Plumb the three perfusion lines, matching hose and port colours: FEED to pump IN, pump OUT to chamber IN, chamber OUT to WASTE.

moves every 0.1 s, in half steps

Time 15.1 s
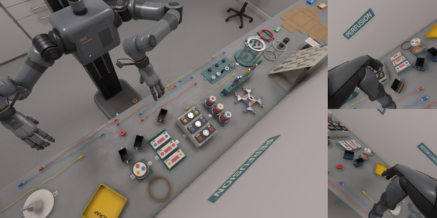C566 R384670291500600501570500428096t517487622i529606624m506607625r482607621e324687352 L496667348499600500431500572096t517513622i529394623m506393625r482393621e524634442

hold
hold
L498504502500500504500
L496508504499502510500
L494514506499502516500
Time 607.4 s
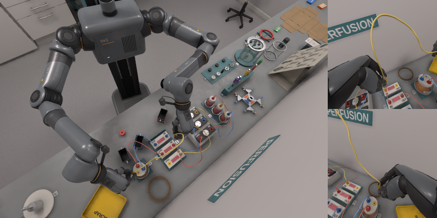C566 R481679251532589531565502424000t517544623i525563627m506535614r486543556e391651321 L528669293470593477439500579000t516458621i525438625m506455620r487458557e569643403

R497596490 L500556502
R500594496498500502500 L500552502t510459473i497534482r500499500
R500584500 L498546502
R500566500 L500538500
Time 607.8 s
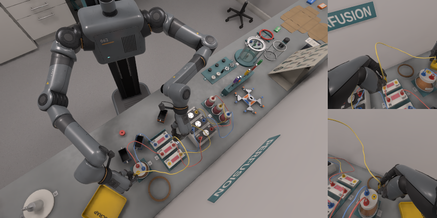C566 R481699250531590531566503425000t517544623i525563627m506535614r486543556e392659323 L528680293470593477439500579000t516458622i525438625m506456620r486457557e569648405

R500550500 L500528500
R500530502 L500518500
R500518502 L500512502
hold
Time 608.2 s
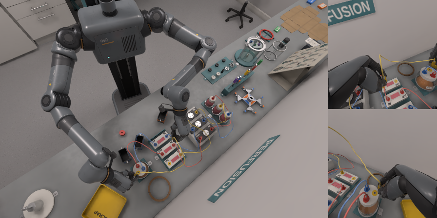C566 R481705250532590530566502425000t517544623i525563627m506535614r486543556e393662324 L528684293470593477439500579000t516458622i525438625m506456620r486457557e569651405

hold
L500500500
hold
hold
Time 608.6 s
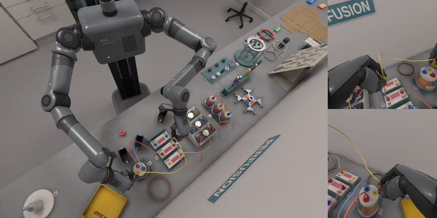C566 R481705250532590530566502425000t517544623i525563627m506535614r486543556e393662324 L528684293470593477439500579000t516458622i525438625m506456620r486457557e569651405

R500500500
hold
hold
hold
R502506506502500494500
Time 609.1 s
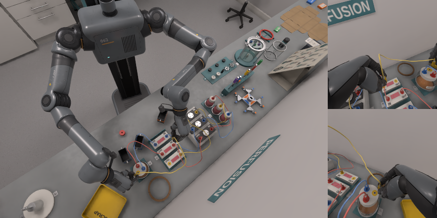C566 R481705250532590530566502425000t517544623i525563627m506535614r486543556e393662324 L528684293470593477439500579000t516458622i525438625m506456620r486457557e569651405

R505512510503500488500
R505516510503500484500 Lt510459474i497535481
R505516510501500484500
R504516508501500488500
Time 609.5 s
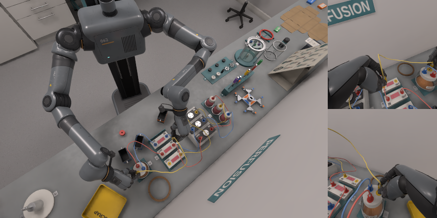C566 R483709253542585532565496424000t517544623i525563627m506535614r486543556e391667326 L528684293470593477439500579000t516458622i525438625m506456620r486457557e569651405

R502510504
R500512502
R500514500
R500516500
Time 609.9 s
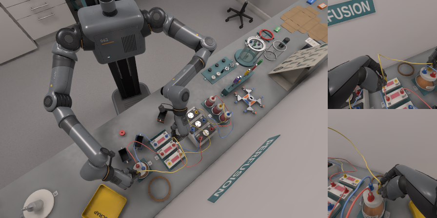C566 R483711253543584531565495424000t517544623i525563627m506535614r486543556e391668326 L528684293470593477439500579000t516458622i525438625m506456620r486457557e569651405

R498522502
R498528504
R498534504e500504502
R498536502
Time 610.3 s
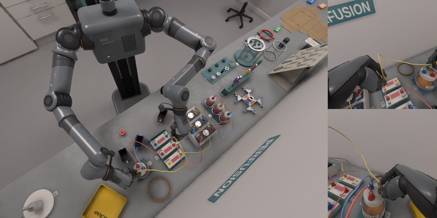C566 R483712253544584531565493424000t517544623i525563627m506536614r486543556e391668327 L528683293470593477439500579000t516458622i525438625m506456620r486457557e569651405

R496538502t509545467i497464482
R498538502
hold
Rt509541470
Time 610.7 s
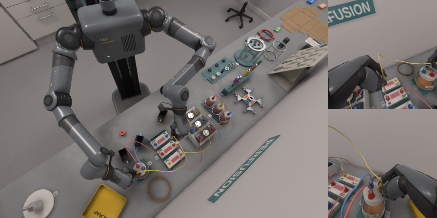C566 R482712253545584530565493424000t516548621i525566627m506537615r486543556e391669327 L528683293470593477439500579000t516458622i525438625m506456620r486457557e569651405

hold
hold
R500530500
R502522500
R502514502 Li497536480m500515489
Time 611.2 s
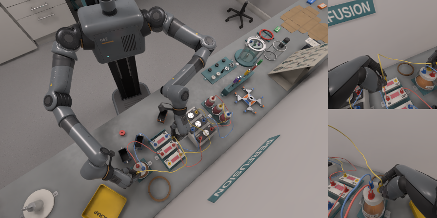C566 R482712253544584531565494424000t516548621i525566627m506537615r486543556e391669327 L528683293470593477439500579000t516458622i525438625m506456620r486457557e569651405

R502512504
R502514506
R500522506
R500530504
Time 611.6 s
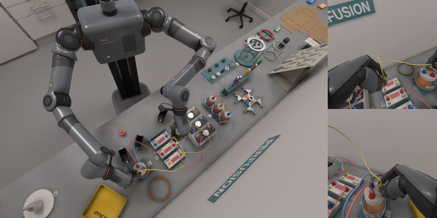C566 R482712254544584531565494424000t516548621i525566627m506537615r486543556e390669327 L528683293470593477439500579000t516458622i525438625m506456620r486457557e569651405

R500538504
R502544504
R502544502
hold
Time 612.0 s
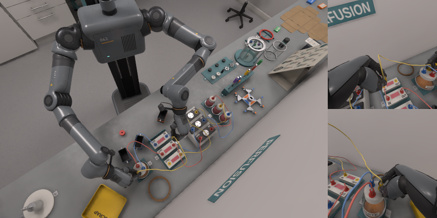C566 R482714254545584530565493424000t516549620i525567627m506538615r486543556e391670327 L528683293470593477439500579000t516458622i525438625m506456620r486457557e569651405

hold
hold
hold
hold
R502524502
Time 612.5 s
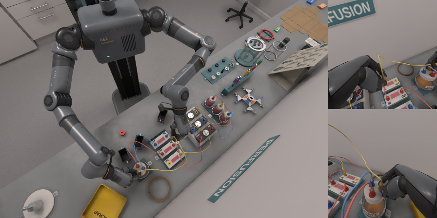C566 R482714254545584530565493424000t516550620i525567627m506538615r486543556e391670327 L528683293470593477439500579000t516458622i525438625m506456620r486457557e569651405

R500514500
R500506500 Lt510460474i497537480
R500498500
R500498500 L500500498
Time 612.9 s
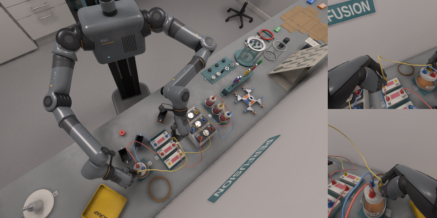C566 R482714254543585532565495424000t516549620i525567627m506538615r486543556e390669327 L528684293470593477439500579000t517458622i525439626m506457620r486457557e569651405

R500498500
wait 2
Rt504522488i498478494m500497498
Rt500501500i500499500m500499500
Rt500499500i500501500m500501500
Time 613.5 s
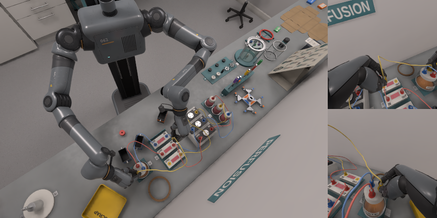C566 R482713254543585532565495424000t517548621i525569628m506538615r486543556e390669327 L528684293470593477439500579000t517458622i525438626m506458619r486457557e569651405

Rt499499499i500501499m500502500
Rt499499499i500501499m500503500
Rt498498499i500501499m500504501
Rt498489502i500502499m500516506r500499504
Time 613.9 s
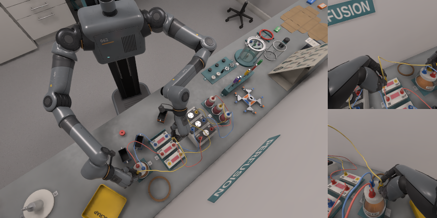C566 R482713254543585532565495424000t518547620i526571627m506539614r486542556e390669327 L528684293470593477439500579000t517458622i525438626m506458619r486457557e568651405

Rt499481503i500504498m500522508r500498506
Rt499477503i501505497m500528509r500498508
Rt499482502i500502498m500521506
Ri500498500m500516504r500500504
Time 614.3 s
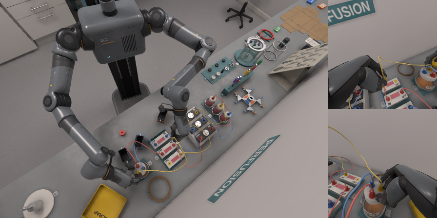C566 R482713254543585531565495424028t517525623i526575624m506565622r487540564e390669327 L528684293470593477439500579000t517458622i525438626m506458619r486457557e568651405

Rm500512503
Ri500497500m500510502r500500502
Ri500498500m500506502 L502500496
R500500502m500503501 L503502486
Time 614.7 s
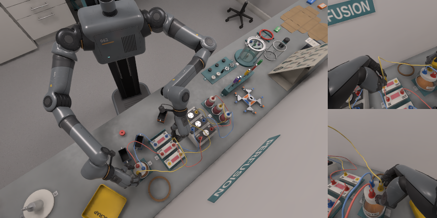C566 R482713254543585532565495424035t517523623i526572625m506577625r487540567e390669327 L529684292470593477439500579000t517458622i525438626m506458619r486457557e568651405

R496496498m500500501 L504504470498500500500
R492492494m500496499 L507506448496500502500t510460475i497538479
R489486491m500495499 L510510428e473502452
R485480487 L511520423496498502500e467504448
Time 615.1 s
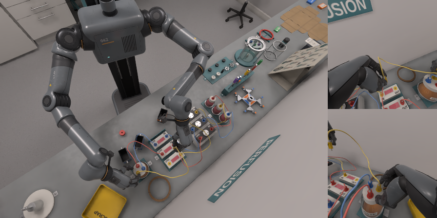C566 R481711252543585532565495424033t517523623i526572625m506573625r487540567e390668327 L530686279469592476439500579000t518458622i525438626m506461617r486457557e564652397

R481472485 L510532430
R479464483m500499500 L509552448496500500500
R479454483 L506570468
R481448487498502504500 L503586486
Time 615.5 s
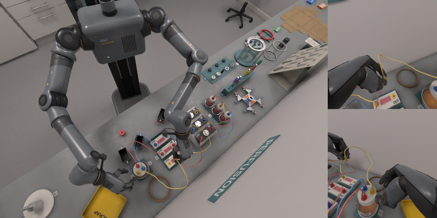C566 R476702248543585531565495424032t517523623i526571625m506572625r487540567e389664325 L531699269469591474439501579000t518457622i525438626m506465615r486457557e557656390

R486444495497502510500 L500594496t509461476i497539478m500507495
R494438504495504514500 L500596502e484542501
R499438510493506516500 L500588502e484534501
R503446514493504516500 L500574500e484530499
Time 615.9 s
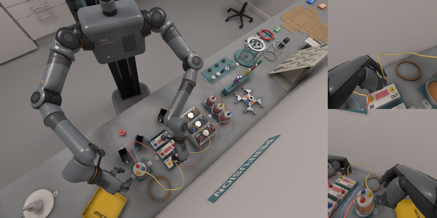C566 R474689249535590526563499422032t517523623i526571625m506572625r487540567e385658324 L532719269469591474439502579000t518457622i525438626m506465615r486457557e553665389

R503458512493504512500e490472495 L500558500e486526499
R504474508496502508500 L500540500e490516501
R500488504498500504500 L500524500e492512502
R500496502500500502500 L500512500e496508502
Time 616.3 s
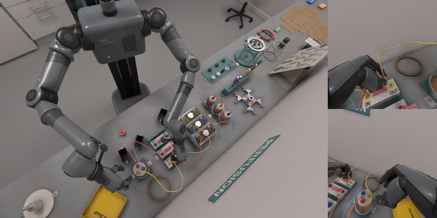C566 R474685251530593523562500421032t517523623i526571625m506572625r487540567e384654323 L532727269469591474438502579000t518457622i525438626m506465615r486457557e551669389

Le500500502
L500500500
hold
hold
L494504500498500498500
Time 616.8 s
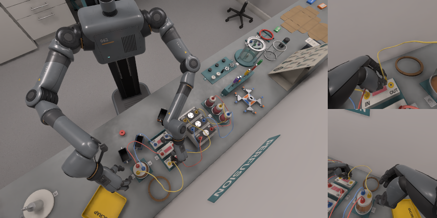C566 R475685250530593523562500421032t517523623i526571625m506572625r487540567e384654323 L532727269469591474438502579000t518457622i525438626m506465615r486457557e551669389

L488510497
L484514495498500498500
L482514493498500496500
L488514495
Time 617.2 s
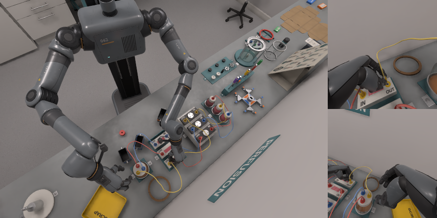C566 R475685250530593523562500421032t517523623i526571625m506572625r487540567e384654323 L529730268471592472438504579000t518457622i525438626m506465615r486457557e548671388

L496512500
L500510500t508461476
L500512500
L498516502
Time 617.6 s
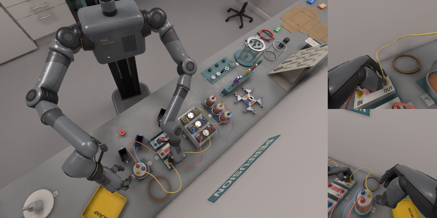C566 R475685251530593523562500421032t517523623i526571625m506572625r487540567e384654323 L528732267471592472439505579000t517457622i525438626m506465615r486457557e546673387

L498520504
L500526504
L500532504
L500534504
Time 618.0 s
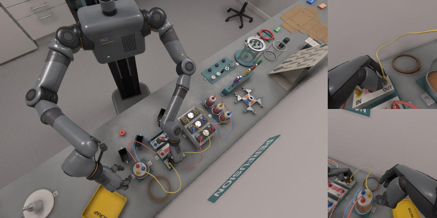C566 R474684251530593523562500421032t517523623i526571625m506572625r487540567e384654323 L528734267471591471439506579000t517457622i525437626m506465615r486457557e546674388

L502536504t508457469i497533484
L502536504
hold
hold
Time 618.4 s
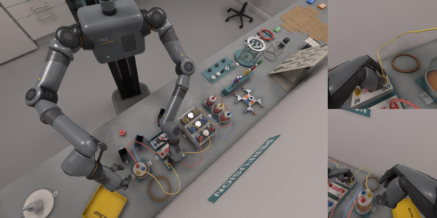C566 R474684251530593523562500421032t517523623i526571625m506572625r487540567e384654323 L527734267471591470439506579000t517452620i525434627m506464616r486457557e545675388

R504504494 Lt508462472i497537483
hold
L506530502
hold
